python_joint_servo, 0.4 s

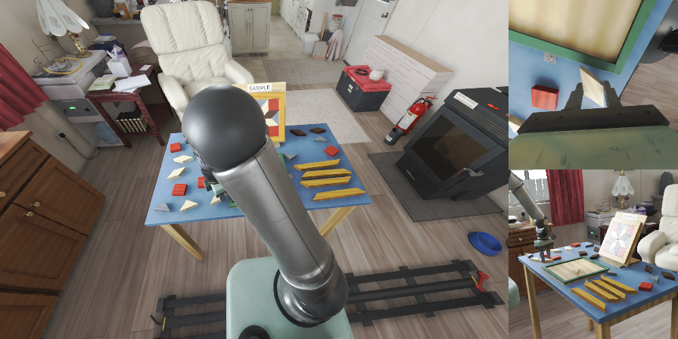R joints -51 29 -20 120 18 34 86, 398 246 46, 0 0 -100, -92 -39 0, 37. Torso joints 463. Base. Camera 8 142 688, 62 -6 -78, -10 -99 0
arm.servo_j([-0.895, 0.506, -0.349, 2.095, 0.312, 0.587, 1.495])
arm.gripper.move(0.037)
torso.move(0.463)
base.move(0.000, 0.000, 0.000)

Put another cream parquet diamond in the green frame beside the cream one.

arm.servo_j([-0.816, 0.437, -0.357, 2.116, 0.262, 0.629, 1.359])
arm.gripper.move(0.032)
